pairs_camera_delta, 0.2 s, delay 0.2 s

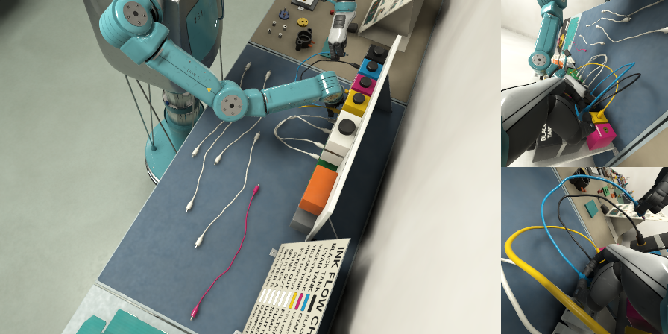R 279 -183 1256, 19 62 76, 41 -75 52, 1, tips 19 35 106, 19 56 108, 6 46 62. L 293 -358 1223, 33 57 75, 42 -80 42, 2, tips 19 -34 106, 19 -57 107, 7 -45 63. Base. Camera 1088, 6 -43 -90

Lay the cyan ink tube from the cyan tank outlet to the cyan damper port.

R: position x=+4 y=-1 z=-2 rotation rx=-0.3 ry=+0.7 rz=+0.3 grip=-1 thumb thumb_x=+1 thumb_y=+19 thumb_z=-11 index index_x=+4 index_y=-18 index_z=-13 middle middle_x=+0 middle_y=+0 middle_z=+0 | L: position x=+1 y=+1 z=+1 rotation rx=+0.0 ry=-0.1 rz=+0.0 grip=-2 thumb thumb_x=+1 thumb_y=-6 thumb_z=-2 index index_x=+1 index_y=+8 index_z=-5 middle middle_x=+0 middle_y=+0 middle_z=+0 | base forward=+0 left=+0 turn_left=+0.0
